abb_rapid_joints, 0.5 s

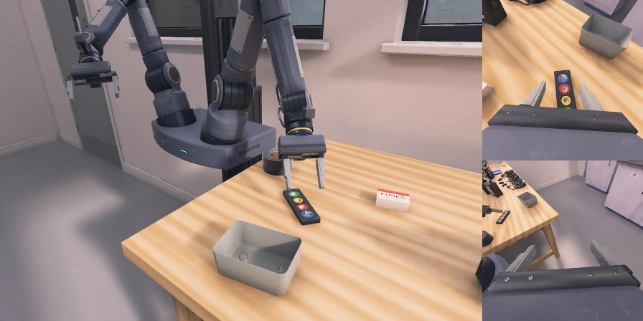R joints -21 5 -9 126 57 32 78, 398 -28 236, 36 76 -55, 90 -44 -2, 110. L joints 64 8 -28 136 119 41 23, 176 561 63, 52 52 -68, 71 -71 0, 66. Torso joints 463. Camera 722 901 430, -63 -64 -43, -70 71 -4
T_ROB_R: MoveAbsJ [-20.5,4.5,-9.2,126.1,57.3,32.5,78.4], vmax, fine, tool0;
T_ROB_R: g_MoveTo 110.0;
T_ROB_L: MoveAbsJ [63.7,8.2,-28.2,136.3,118.9,40.6,22.8], vmax, fine, tool0;
T_ROB_L: g_MoveTo 66.4;
Set_torso [463.4];

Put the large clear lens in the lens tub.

T_ROB_L: MoveAbsJ [62.0,11.4,-27.0,133.5,122.6,39.9,22.2], vmax, fine, tool0;
T_ROB_L: g_MoveTo 30.3;
